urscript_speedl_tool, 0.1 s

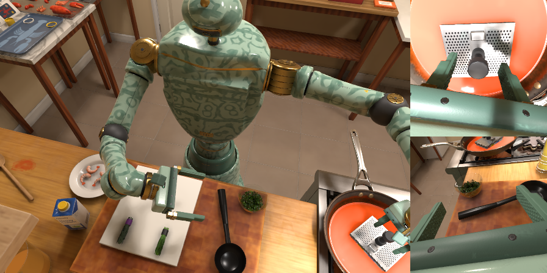R -9 638 287, 93 38 -1, -1 0 -100, 110. L 513 721 205, -1 100 -1, -29 0 96, 64. Base. Camera 1740, 1 79 61, 100 -1 0

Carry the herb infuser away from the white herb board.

speedl(in_tool([0.000, 0.000, 0.000, 0.00, 0.00, 0.00]), a=5) # right
rq_move(0) # right
speedl(in_tool([0.000, 0.000, 0.000, 0.00, 0.00, 0.00]), a=5) # left
rq_move(94) # left
set_base([0.000, 0.000, 0.00])
